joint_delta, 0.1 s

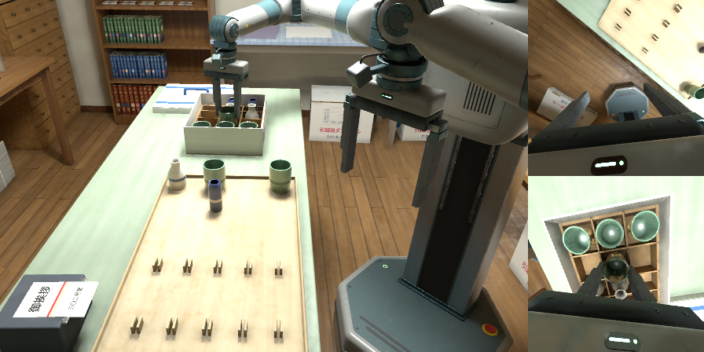R joints 94 106 -97 117 -93 87 -15, 320 -631 87, 0 0 -100, 44 -90 0, 53. L joints 95 24 -74 104 -81 106 -97, 550 66 257, 0 0 -100, 0 -100 0, 128. Torso joints 661. Base. Camera 1094 366 632, -58 -62 -53, -73 68 0

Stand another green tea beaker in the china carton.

R489498479498488469501494 B500500500
